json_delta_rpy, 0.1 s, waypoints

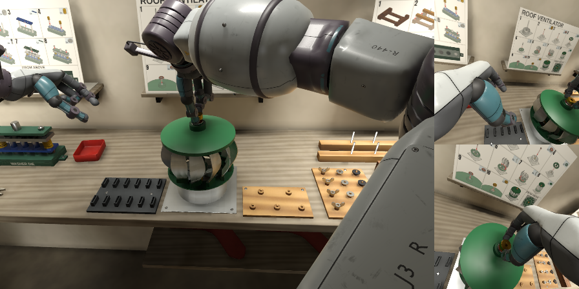R 764 60 246, 0 1 -100, 100 2 0, 11, tips 16 36 153, 27 79 155, 9 56 87. L 651 318 268, 33 -63 -70, -90 -45 -2, 40, tips 21 -17 154, 21 -99 155, 9 -54 93. Base. Camera 196 -264 574, 75 36 -55, 41 -91 -3

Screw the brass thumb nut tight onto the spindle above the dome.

{"right": {"position": {"x": -0.5, "y": 1.0, "z": 1.2}, "rotation": {"roll": 0.1, "pitch": -0.1, "yaw": -0.4}, "grip": 0.00, "thumb": {"thumb_x": 8.0, "thumb_y": 8.5, "thumb_z": -2.0}, "index": {"index_x": -1.8, "index_y": -7.6, "index_z": -1.9}, "middle": {"middle_x": 0.0, "middle_y": 0.0, "middle_z": -0.9}}, "left": {"position": {"x": 0.6, "y": -0.1, "z": 0.3}, "rotation": {"roll": -0.6, "pitch": 0.1, "yaw": 0.3}, "thumb": {"thumb_x": 0.0, "thumb_y": -0.1, "thumb_z": 0.0}, "index": {"index_x": -0.2, "index_y": -0.6, "index_z": 0.0}, "middle": {"middle_x": 0.0, "middle_y": 0.0, "middle_z": 0.1}}, "base": {"forward": 0.3, "left": -0.2, "turn_left": 0.0}}
